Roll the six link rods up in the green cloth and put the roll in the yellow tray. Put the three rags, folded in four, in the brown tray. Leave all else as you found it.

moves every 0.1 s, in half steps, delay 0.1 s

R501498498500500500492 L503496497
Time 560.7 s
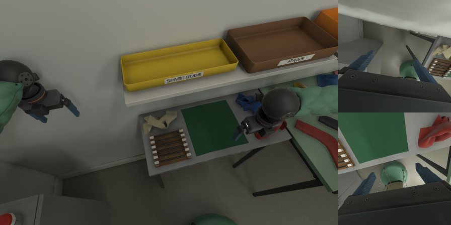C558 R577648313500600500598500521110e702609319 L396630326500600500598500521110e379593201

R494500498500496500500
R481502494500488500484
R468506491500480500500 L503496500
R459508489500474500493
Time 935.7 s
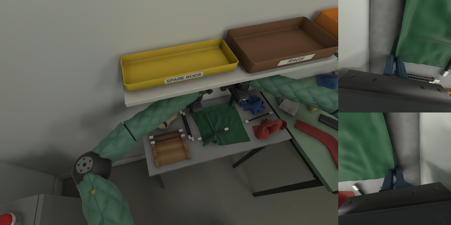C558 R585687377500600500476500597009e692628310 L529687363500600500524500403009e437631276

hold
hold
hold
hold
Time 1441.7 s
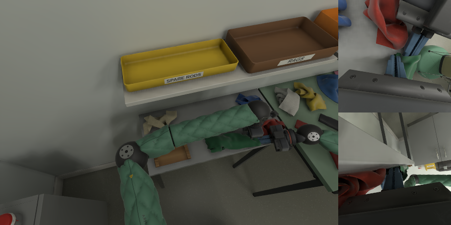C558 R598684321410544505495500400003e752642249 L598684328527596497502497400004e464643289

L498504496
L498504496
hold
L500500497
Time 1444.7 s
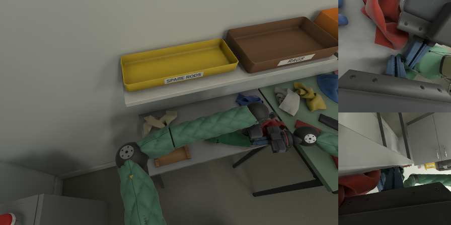C558 R594684319410543505495500400003e750644251 L598686328527596498502497400004e464644288

R510496498
R514498499502502501500
R517498499502504501500
R517496496500504500500
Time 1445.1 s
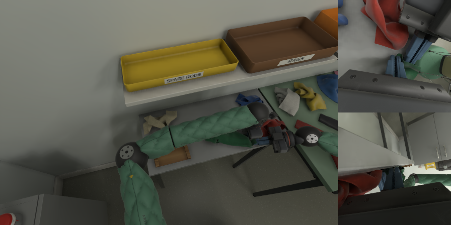C558 R597684319410543506494501400003e751643249 L598686328527596498502497400004e464644288

R517496496500504500500 L498498499
R517496496500506500500 L498492499
R518496494499508502500 L498482499
R521496494500508503500 L497470500
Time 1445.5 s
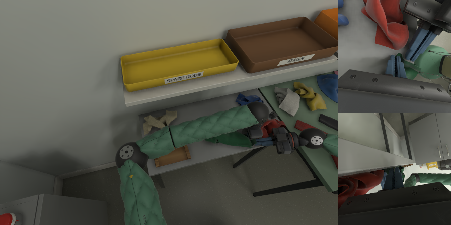C558 R601684319410542510489500401003e754640244 L598685328527596497502497400004e464643289

R522496493500510503500 L496460502
R519496490500512503500 L495456503
R519494490502512504500 L492456503
R519494490502512504500 L483458501502498501500
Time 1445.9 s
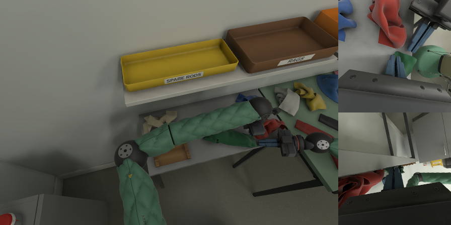C558 R606683317410540517482500402003e757637238 L597677329527596498502497400004e464639289

R518496492500510503500 L470462498502498504500
R512496492500508503500 L457466495503500505500e475476492
R510496495502506501500 L449470495503500505500e468478488
R505496497502504501500 L443476496503498505500e465480486
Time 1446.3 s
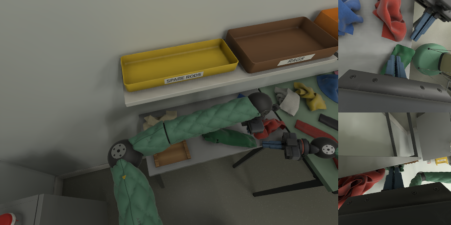C558 R609683316410538523476500403003e759634233 L589670329524597500503499400004e458634287

L440482496503498505500
L439484495503500505500
R497498497 L436488492503500505500
L436488492503498505500
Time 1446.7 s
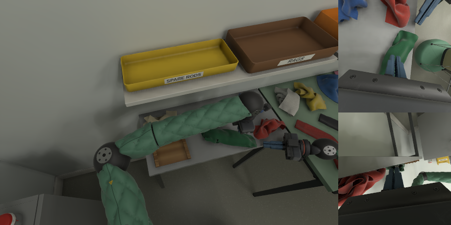C558 R610683316410537524475500403003e759633233 L576667328520598502504502400004e448631282

L441490491503500505500
L450490494502500504500
L463492494
L479494497
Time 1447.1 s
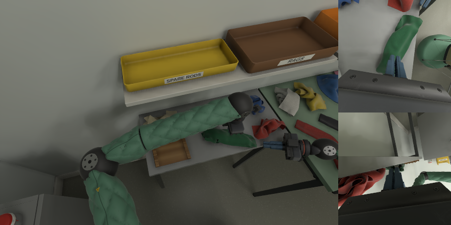C558 R609683316410537524475500403003e759633233 L567666327518598504504503400004e442630279

L491496498502500501500
L498498499
hold
R498496499501500498500 L497498497500500500510
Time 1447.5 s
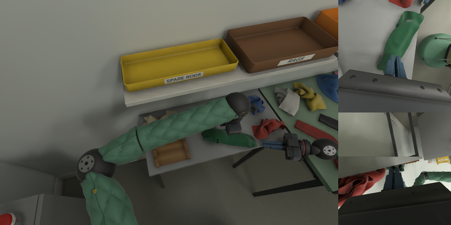C558 R609683316410537524475500403003e759633233 L565666327517598504504504400004e440630278

R500488497504498493500 L486500498501502498500
R501480496509496487500 L472506499501504496520e482508487
R501472496514494483500 L459510502501506496500
R502470494516492479500 L452512501503508497511
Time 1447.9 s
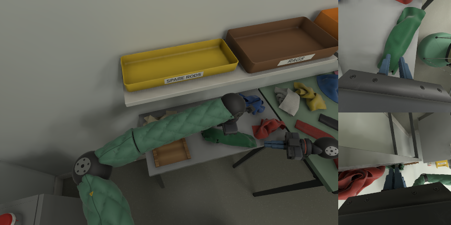C558 R610681316412542524477506403003e759632233 L561667327519598504502504400024e437630276

R504468495517492478500 L446514501504510495500
R505468497518492476500 L443516501502510494509
R505472497518492476500 L439516503502510494500
R503476497517490478500 L441516501502510494511
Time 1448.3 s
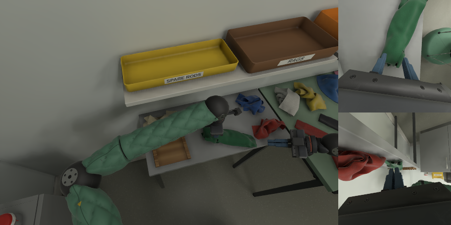C558 R611675315419553524485521403003e760630232 L550670328522597505496506400044e428634269

R503482497517490478500 L442516503505510494500
R500486497518488479500 L445516503504510495510
R500486497518486479500 L448514502504510495500
R498488499517484480500 L453512502501508496510e474512472
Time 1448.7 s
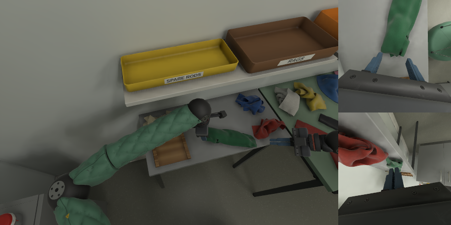C558 R612672315425562526497535406003e759630234 L539674329526596505488509401065e419638260

R497488497518482479500 L462508501501506496500e480510477
R497488497518482479500 L472506499503504497500e483506483
R497488497518480479500 L484502497e495508493
R497490497517478480500 Le500504500
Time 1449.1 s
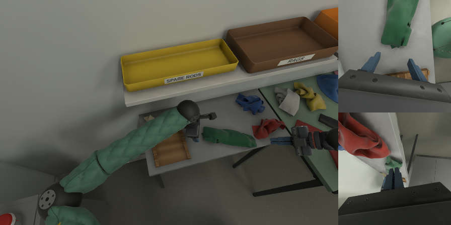C558 R611670315433570525517547413003e757632238 L531677329529596506485511402075e413640254

R497488497519478482500
R495494496519478482500
R494492498517476480500 L498496499
R494492498517476480500
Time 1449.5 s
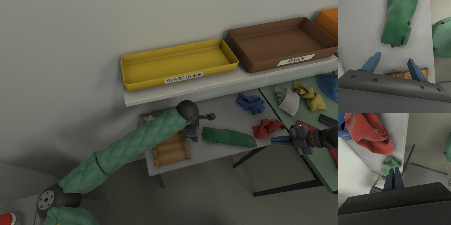C558 R611669315438575524535553423003e756632241 L531676329529596506485511402075e413639254

R494492498517476480500
R495494496517476480500
R495496496516474482500e488502529
R497498497514476483505
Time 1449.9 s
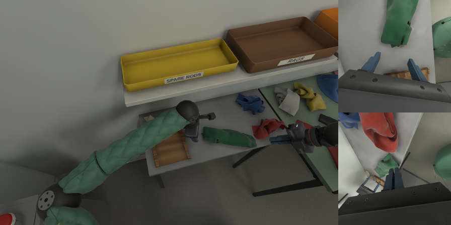C558 R610668315445581522557556440003e753633248 L531676329529596506485511402075e413640254

R496496499514476483500
R494498498514476483506
R494498498514474483500
R495498496514474483500
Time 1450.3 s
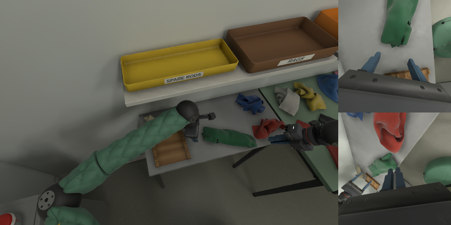C558 R609668315451584522573553457008e751634252 L531676329529596506485511402075e413640254

R494498498513472482500
R494500498513472482504
R494500498512470484500
R494498498512470484500
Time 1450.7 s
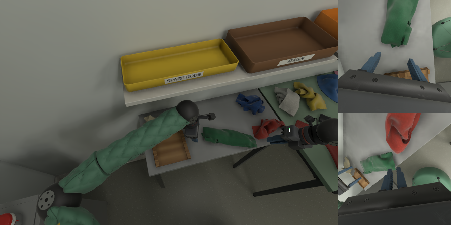C558 R609669315457588520586547478012e748635257 L531676330529596506485511402075e413640254

R494498498512470484500
R494498498510472482504
R494498498509472484500
R494498498510470485500
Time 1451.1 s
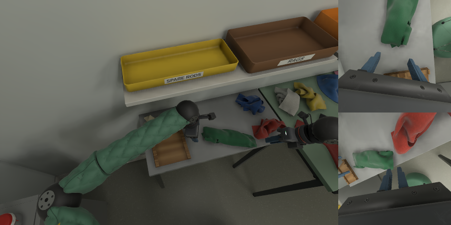C558 R607669315464591518593537501016e745635263 L531676329529596506485511402075e413640254

R494500498510468485500
R493498499509468487504
R493498499508470488500
R493498499508470488500
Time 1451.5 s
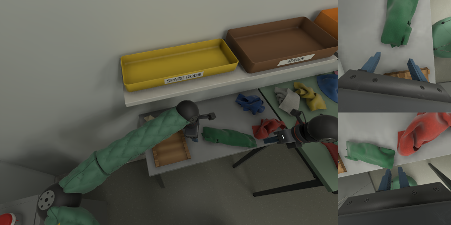C558 R607669315468593517594528521020e742636266 L531676329529596506485511402075e413640254

R493500496506470490500e484500521
R491500498506468490505e483498522
R491502498506466490500
R491506498506466490500
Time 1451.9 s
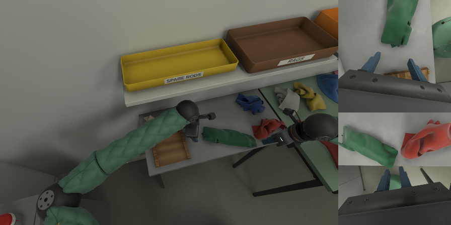C558 R605670315472595514587519546025e739635270 L531676329529596506485511402075e413639254

R490508499506464490500
R490508499506464490504
R492510501506464490500
R493510499506466490500
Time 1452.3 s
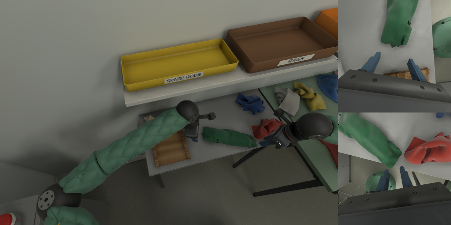C558 R604672315475596512575511565029e737636273 L531676330529596506485511402075e413639254

R491510498506468490500
R491508498505470491505
R493508499505472491500
R493508499504474493500
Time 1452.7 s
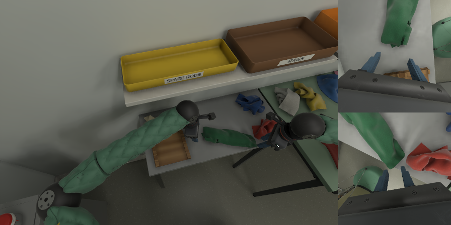C558 R602675315480597510556503582034e733638277 L531676329529596506485511402075e413639254

R493506499504480493500
R496502499504486495500
R498500499503492497500
hold
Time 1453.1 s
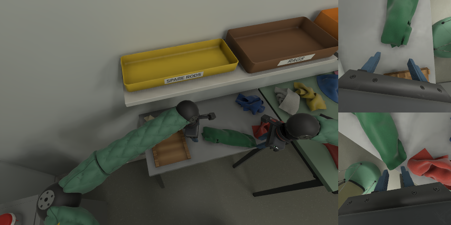C558 R601676316482598510547499588034e732638279 L531676329529596506485511402075e413639254

R498496499
hold
hold
hold
R493498496498504499503e485498514
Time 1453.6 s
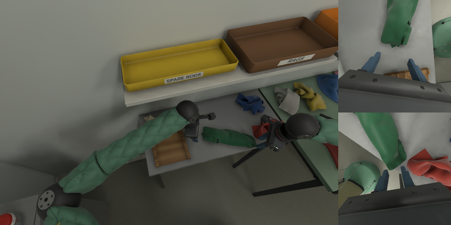C558 R601676316482598510547499588034e732638279 L531676329529596506485511402075e413639254

R485500495497508495500
R481502494495510490500
R480502493495510490500
R481502494495510490500
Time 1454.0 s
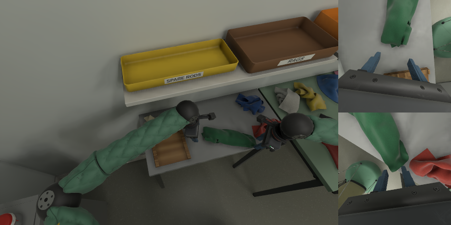C558 R598677315488599508552500585037e727638284 L531676330529596506485511402075e413639254

R485502495497508492500
R490504496497506495500
R494508498497504497500
R497512497497502497500
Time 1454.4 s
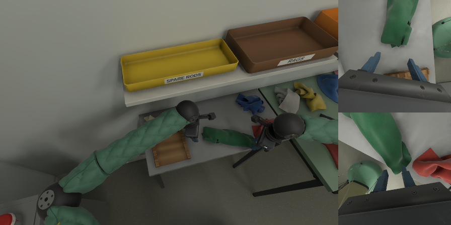C558 R596679315492600506556500583037e723639288 L531676329529596506485511402075e413639254

R498514499
R497514497500500497500
R497514497500502497500
R497512497
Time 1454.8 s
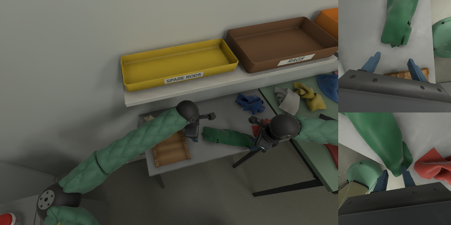C558 R596682315494600505557499582037e722640289 L531676329529596506485511402075e413639254

R498508499
R498502499
hold
R498498499
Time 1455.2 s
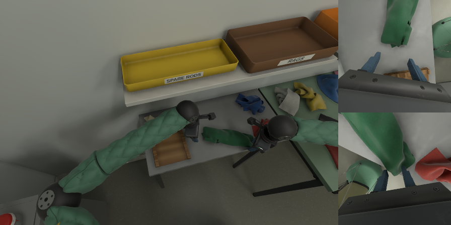C558 R596684315494600505557500582037e722641289 L531676329529596506485511402075e413639254

hold
hold
hold
hold
hold
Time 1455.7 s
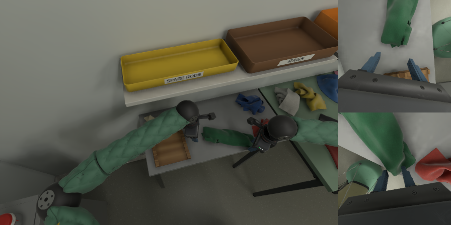C558 R596684315494600505557500582037e722641289 L531676329529596506485511402075e413639254

hold
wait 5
R498500499
R498502499
R498506499
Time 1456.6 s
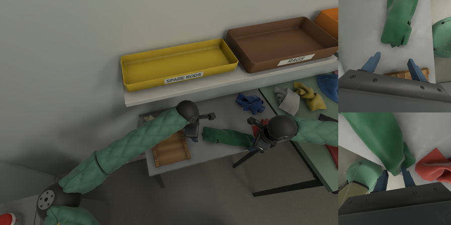C558 R595684315494600505557500582037e722641289 L531676329529596506485511402075e413639254

R498506499
R498506499
R497504497
hold
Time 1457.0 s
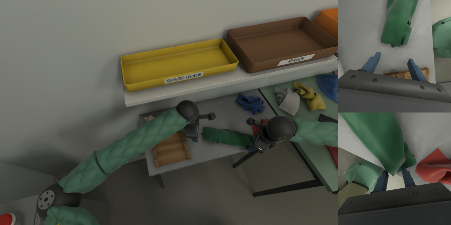C558 R595686315494600505557499582037e722642289 L531676329529596506485511402075e413639254

hold
hold
R498498499498500499494
hold
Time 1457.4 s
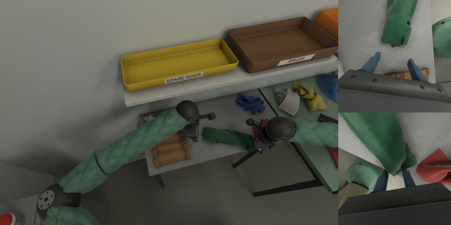C558 R595686315494600505557499582037e721642289 L531676329529596506485511402075e413639254

R498496499
hold
hold
hold
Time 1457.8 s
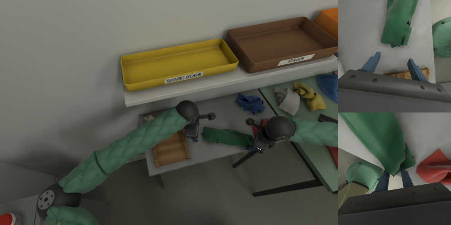C558 R595686315495600504557500582031e721642289 L531676329529596506485511402075e413639254

R500498497500500500491
hold
R498496499500500500503
R498496499
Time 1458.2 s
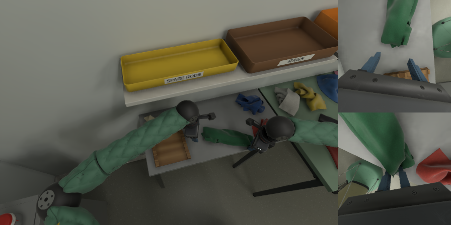C558 R595686315495600504557500582022e721642289 L531676329529596506485511402075e413639254

R498498499501500498496
hold
hold
hold
